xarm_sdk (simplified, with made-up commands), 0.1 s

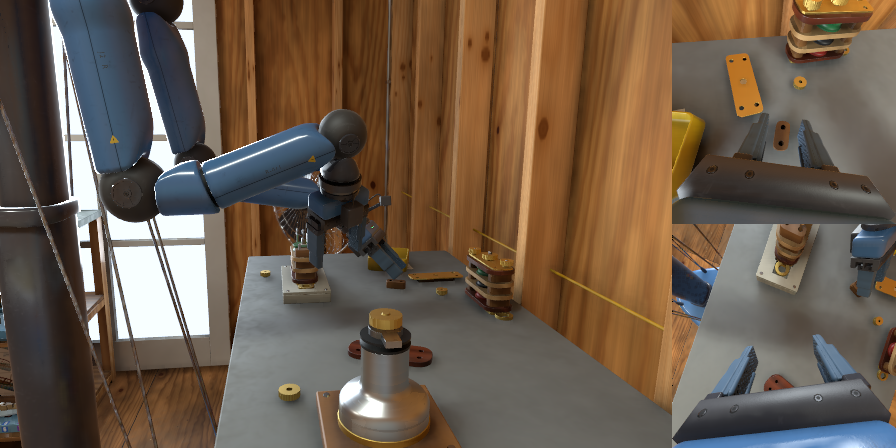R 428 -128 1007, 1 39 -92, 86 46 20, 78. L 596 80 905, 65 -29 -71, -40 -91 0, 42. Base. Camera 312 -972 1227, 13 97 -20, 99 -14 0
right.set_servo_cartesian([427.8, -128.2, 1006.6, 167.5, -19.3, 122.5])
right.set_gripper_position(703)
left.set_servo_cartesian([596.2, 79.6, 904.6, -179.9, -45.1, -23.9])
left.set_gripper_position(380)
base.move(0.0, 0.0, 0.0)

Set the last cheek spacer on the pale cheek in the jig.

right.set_servo_cartesian([428.0, -128.2, 1006.4, 167.5, -19.4, 122.5])
left.set_servo_cartesian([595.8, 79.3, 886.7, -180.0, -45.0, -23.8])
base.move(-0.1, 0.0, 0.0)
